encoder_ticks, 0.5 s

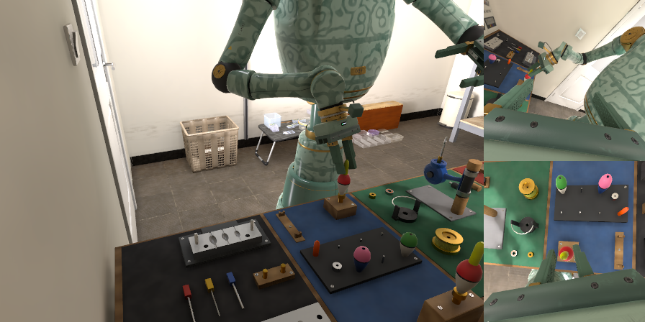R joints 3 35 -29 115 45 -88 -128, 392 -223 958, 43 9 -90, 21 -98 0, 32. L joints 40 34 -43 88 -84 96 -84, 391 72 1172, -36 -91 -20, -87 25 42, 110. Torso joints 516. Base. Camera 918 -727 1337, -82 34 -47, 40 92 -1
2087,2441,1717,3359,2565,1050,594,32,2497,2438,1558,3049,1096,3139,1089,110,516,0,0,2048

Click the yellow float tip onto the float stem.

2044,2497,1746,3488,2638,945,675,58,2497,2438,1558,3049,1096,3139,1089,110,516,0,0,2048
